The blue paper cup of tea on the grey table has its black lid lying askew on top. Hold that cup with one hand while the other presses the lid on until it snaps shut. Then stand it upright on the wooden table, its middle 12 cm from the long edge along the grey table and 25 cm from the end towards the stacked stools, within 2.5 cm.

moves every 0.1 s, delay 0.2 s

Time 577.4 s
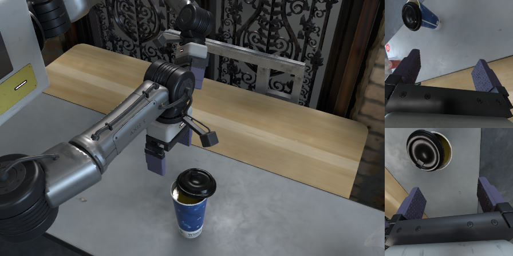C543 R488664405496600494450493414094e436624346 L493672471486568428454560565094e458629574

R509506507498502501500 L490509481488486508500
R509506508498502501500 L491509482488486508500
R509507507498502501500 L491509483488486509500
R508507506498502501500 L491509482488486509500
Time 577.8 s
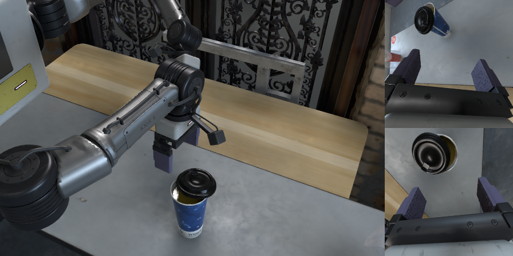C543 R492667408494599491448489415094e438625352 L489677462497552414433562540094e458631574

R507507506498502501500 L491509482489486508500
R507507505 L491509482489486508500
R507507505499501501500 L492509482489486508500
R506507504499501501500e504502506 L492509482488486508500e514513488
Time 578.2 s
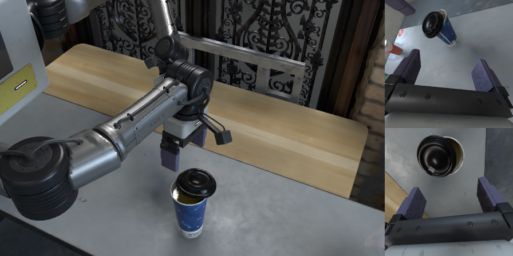C543 R495670410492599489447487417094e441626357 L485680455508539408421559518094e462633571

R505507504498501501500e503501509 L493509482488486508500e513519488
R504507504498501501500e503501509 L492511482489486509500
R503507503499501501500 L493509482489486508500
R503506502499501500500 L494509482489486508500
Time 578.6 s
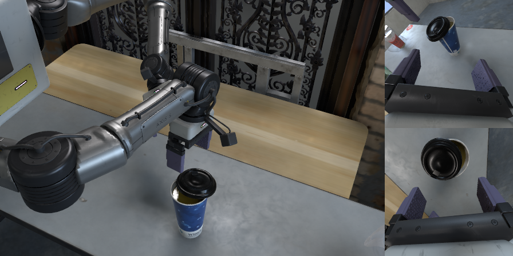C543 R497673412490599487445484418094e442627361 L482684447523525406413549491094e468639565

R502506502499501500500 L494509482488486509500
R502506502499501501500 L494509482488486509500
R502505501 L494509482489486508500
R502504501 L495510482489486508500
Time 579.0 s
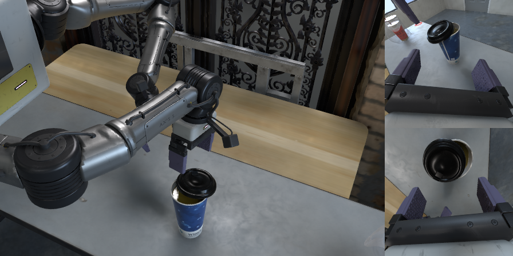C543 R498675413489598486444482419094e443628364 L480688440540513409412534466094e476649555

R501504501499501500500 L495510482488486508500
R501504501 L495510482488486508500
R501503501 L496509482489486508500
R501502500 L497509483490486508500
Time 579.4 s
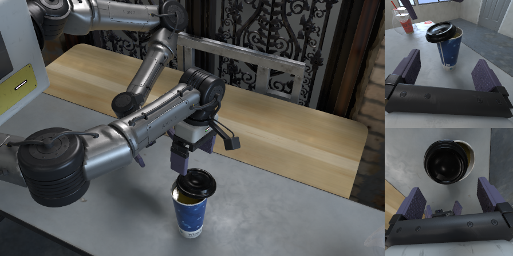C543 R498677413489598485444481420094e443629365 L477692432557504418419516444094e480664542

R500501500 L498507486492489507500
R500501500 L499506490494492505500
L500503496
L500501499
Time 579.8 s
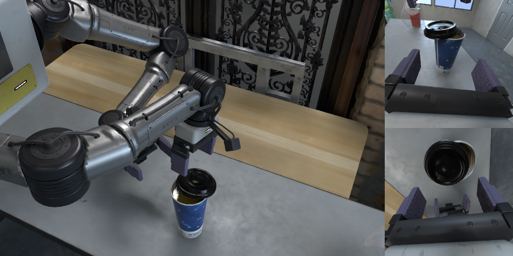C543 R499678413489598485444481420094e444630365 L477696425570500429429500430094e479675531

L500500500500500500500
hold
hold
hold
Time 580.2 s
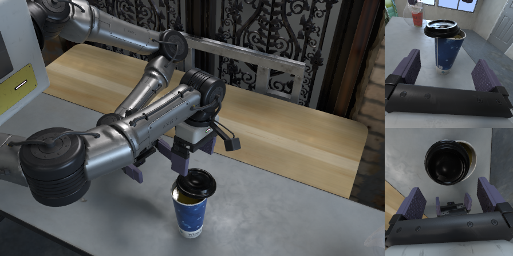C543 R499678414489598485444481420094e444630365 L477696425570500429429500430094e479676530

R502501498 L502507498
R504503495501501501500 L505516495
R505505493 L508523490
R505507493501500500500 L511524487
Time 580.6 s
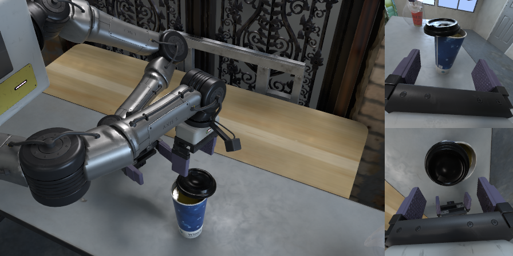C543 R499678413488598485443481420094e444630365 L478699425570500429429500430094e478678529

R504511494502500500500 L518521481e503506482
R503514495502500501500 L523517476e506504478
R502515496502500501500 L526510472500500500500e507501476
R500514498 L527504472e507499477
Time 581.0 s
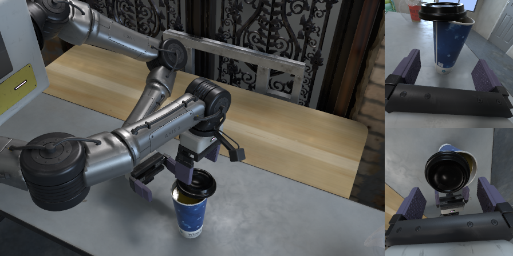C543 R501683410487598488443483420094e443633365 L485708417570500429429500430094e479681522

R498513499501500500500 L525501475e507498479
R498511499 L521500479e506498482
R499508499 L516500483e505498485
R499507499500500500484 L514500486500500500475
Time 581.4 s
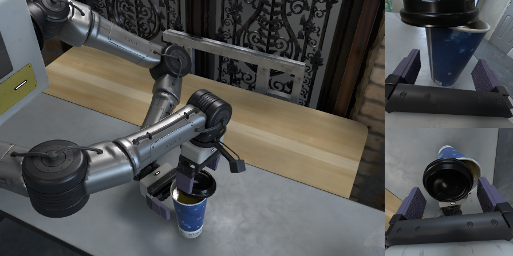C543 R501689409487599489443484419094e443636364 L496709405570500429429500430094e482680513

R500505500 L510500490
R500503500 L506500494
hold
hold
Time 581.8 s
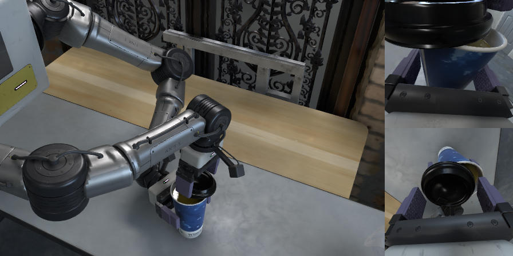C543 R501690409487599489443484419082e443637364 L500709401570500429429500430085e483680509

hold
hold
R499501500500500500496
hold
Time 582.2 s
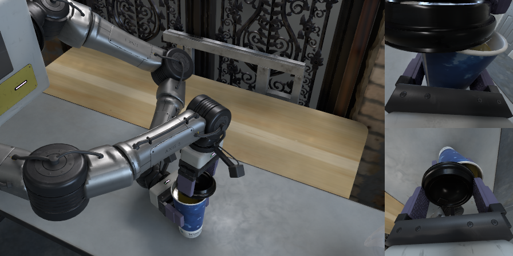C543 R501690409487599489443484419081e443637364 L500709401570500429429500430072e483680509

hold
L500500500500500500496
R500500500
R500499500501500499500
R499496499502500498500
R497494497503500497500
R495494495504500495500
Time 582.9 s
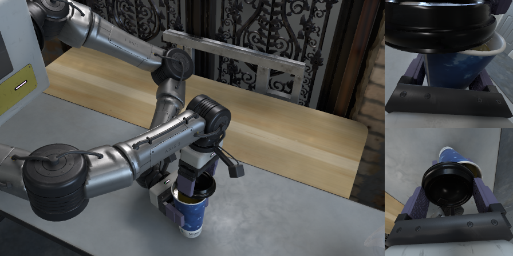C543 R501690409488599490443485419081e442637363 L500709401570500429429500430072e483680509

R493496493505500494500
R492498492505500495500
R493500493504500495500
R495502495503500496500
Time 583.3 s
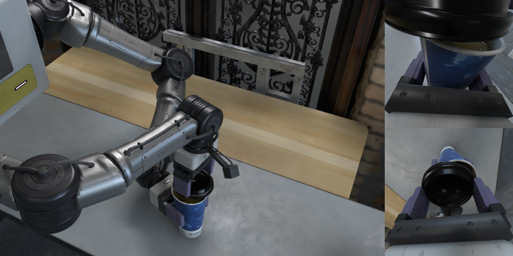C543 R498688407495600496443494418081e439637354 L500709401570500429429500430071e483680509

R497503497502500498500
hold
hold
hold
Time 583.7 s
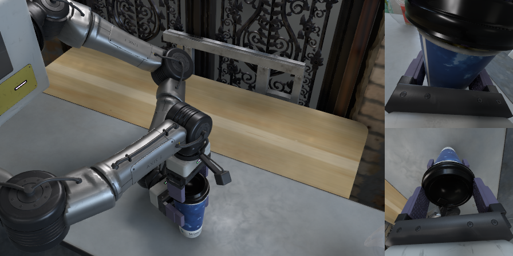C543 R496689405500600500442500418081e437639349 L500709401570500429429500430071e483680509

R500502500
R501503500
R501505500e500498500
R500505500e500499500
R500506500
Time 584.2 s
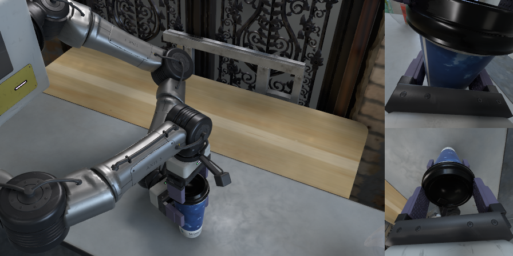C543 R497690405499600500442500418081e437639350 L500709401570500429429500430071e483680509

R500507500
R500508500
R499511500
R499514500
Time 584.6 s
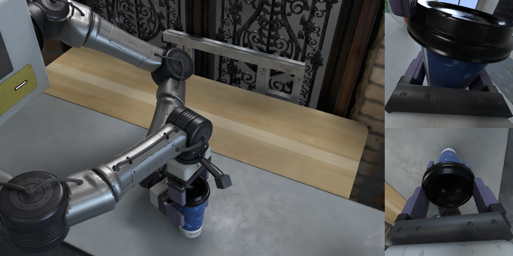C543 R497691405500600500442500418081e437639350 L500709401570500429429500430071e483680509

R499516500
hold
hold
R498508500500501500513
